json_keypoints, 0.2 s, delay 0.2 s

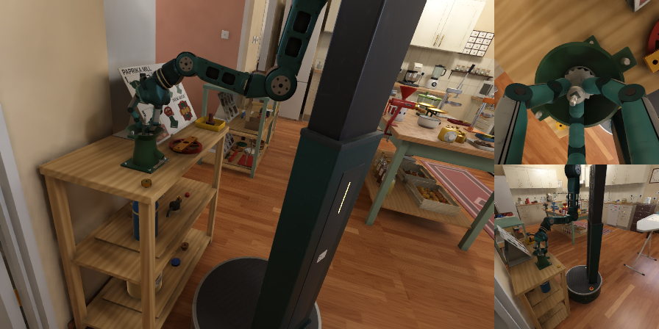R 383 295 134, 25 12 -96, -50 -84 -24, 16, tips 0 -16 151, 15 8 151, -14 8 151. Base. Camera -400 632 438, 62 -66 -43, -67 -73 15
{"arm": {"points": [352.8, 280.4, 249.4, 391.6, 310.4, 138.4, 373.6, 280.1, 129.8], "thumb": [0.0, -16.4, 150.9], "index": [14.5, 8.4, 151.1], "middle": [-14.0, 8.1, 151.3]}, "base": [0.0, 0.0, 0.000]}

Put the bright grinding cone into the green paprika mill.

{"arm": {"points": [352.3, 279.3, 240.4, 387.6, 303.4, 127.7, 376.9, 285.3, 122.6], "thumb": [0.0, 1.1, 141.5], "index": [-8.3, -6.0, 135.2], "middle": [8.8, -5.8, 135.4]}, "base": [0.1, 0.0, 0.000]}
